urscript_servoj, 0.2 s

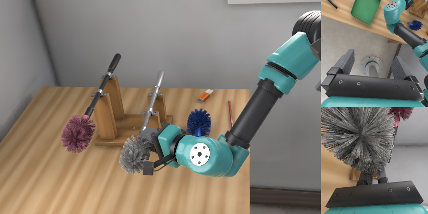R joints -18 76 68 -122 72 39, 886 -1 918, 81 -56 -15, 17 -2 98, 15. L joints -22 5 126 -43 37 -129, 513 192 1144, 44 -5 -90, 1 -100 7, 94. Camera 730 768 1575, 12 -80 -59, -99 -7 -10
servoj([-0.3165, 1.3232, 1.1893, -2.1345, 1.2541, 0.6818]) # right
rq_move(215) # right
servoj([-0.3886, 0.0947, 2.2007, -0.7466, 0.6385, -2.2440]) # left
rq_move(0) # left

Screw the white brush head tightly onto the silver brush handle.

servoj([-0.3170, 1.3185, 1.1928, -2.1273, 1.2486, 0.6749]) # right
rq_move(175) # right
